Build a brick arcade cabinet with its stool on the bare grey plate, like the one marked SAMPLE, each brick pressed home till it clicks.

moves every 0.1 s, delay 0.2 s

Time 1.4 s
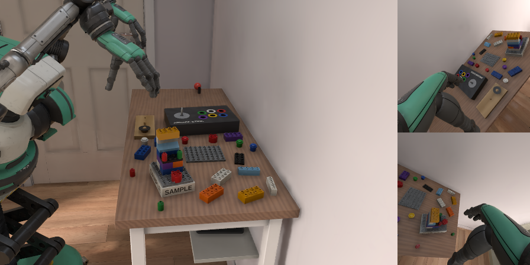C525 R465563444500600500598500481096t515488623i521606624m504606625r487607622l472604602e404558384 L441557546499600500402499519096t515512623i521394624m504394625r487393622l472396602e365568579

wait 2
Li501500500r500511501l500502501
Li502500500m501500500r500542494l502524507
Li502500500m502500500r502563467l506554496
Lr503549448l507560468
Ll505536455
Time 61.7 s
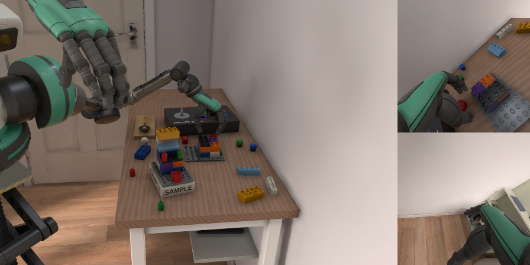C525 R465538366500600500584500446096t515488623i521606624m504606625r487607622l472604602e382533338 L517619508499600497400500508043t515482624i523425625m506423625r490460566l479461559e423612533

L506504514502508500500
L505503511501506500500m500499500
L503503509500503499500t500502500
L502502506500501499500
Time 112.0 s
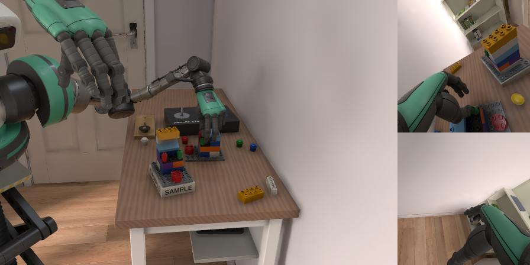C525 R464538366500600500584500446096t515488623i521606624m504606625r487607622l472604602e382532338 L512612482501600498463502593024t514472624i524433626m506433625r490460566l479461559e437605529

L500494500
L500489500
L502486498t499502500i500498500m500498500
L506485495500501499500t499506500i500492500m500492500
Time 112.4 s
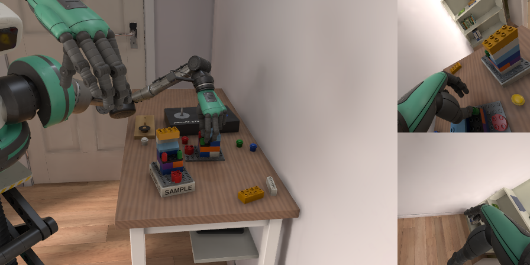C525 R465538366500600500584500446096t515488623i521606624m504606625r487607622l472604602e382532338 L513612482500600498463502593027t516475625i524433626m506433625r490460566l479461559e438604529

L511486490501502498500t499511500i500487500m500487500
L518491484502504496500t499515500i500484500m500484500e512471503
L523497479502506494500t500517500i500483500m500483500
L525503479502506494500t500513500i500488500m500488500
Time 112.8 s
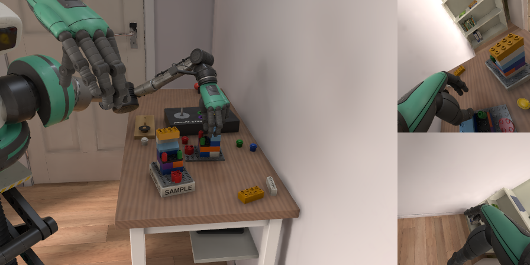C525 R465538366500600500584500446096t515488623i521606624m504606625r487607622l472604602e382532338 L515606480502600498464503593042t515481625i524425626m506425625r490460566l479461559e441599530

L524505480502506493500e506443504
L523507483502505493500e503425499
L524508482501505493500e509431486
L526509478501506493500e516455476
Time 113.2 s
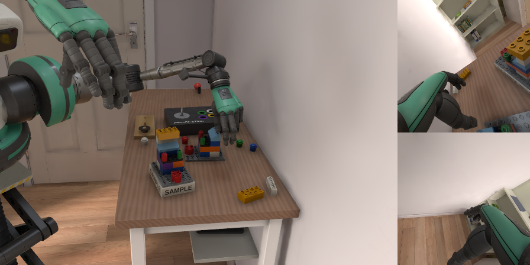C525 R465538366500600500584500446096t515488623i521606624m504606625r487607622l472604602e382533338 L525606471510600501473502596076t515499625i524408626m506408625r490460566l479461559e446579531

L528510475501507492500
L532512473502508491500
L535513470502509491500
L534515468501509490500
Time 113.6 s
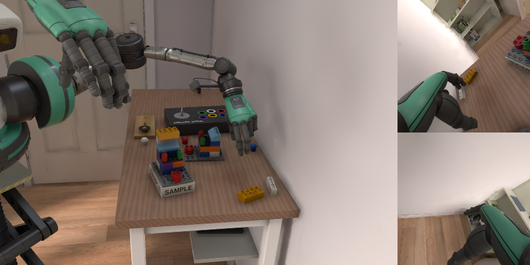C525 R465538366500600500584500446096t515488623i521606624m504606625r487607622l472604602e382533338 L536610463519598503481501598077t515499625i524408626m506407625r490460566l479461559e451557522

L532516470500509490500e524513468
L526518477500507492500e520519475
L519519484500505495500e514516480
L511517490500503496500e509512486
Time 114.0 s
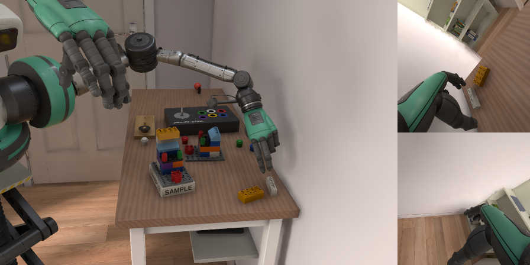C525 R465538366500600500584500446096t515488623i521606624m504606625r487607622l472604602e382533338 L552615450532595502494500600077t515499625i524408626m506407625r490460566l479461559e463556507

L505513495
L501507499
L500502500
hold
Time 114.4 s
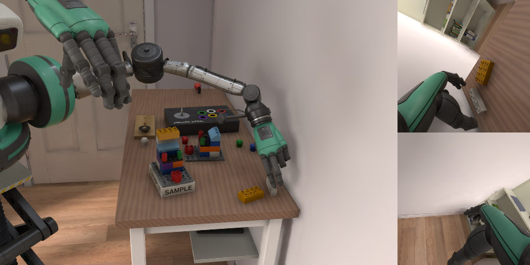C525 R465538366500600500584500446096t515488623i521606624m504606625r487607622l472604602e382533338 L557623445537593500499500600077t515499625i524408626m506407625r490460566l479461559e467561500

hold
L499504500
L499509500
L499513500
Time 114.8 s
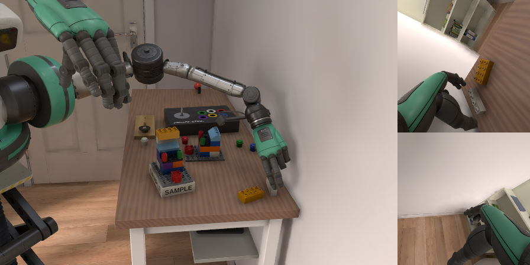C525 R465538366500600500584500446096t515488623i521606624m504606625r487607622l472604602e382533338 L558623445537593500499500600077t515499625i524408626m506407625r490460566l479461559e467562500

L500515500i500501500m500503500
L500513500t500498500i500503500m500505500
L500508500m500505500
Li500503500m500505500
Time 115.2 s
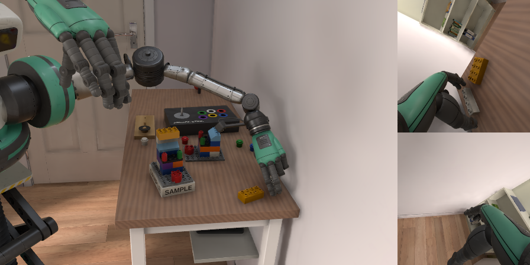C525 R465538366500600500584500446096t515488623i521606624m504606625r487607622l472604602e382533338 L557629445537593500499500600076t515499625i524408626m506409625r490460566l479461559e468564500

Lt500498500i500503500m500505500
Li500503500m500505500
Li500503500m500505500
L500500500t500498500i500503500m500505500
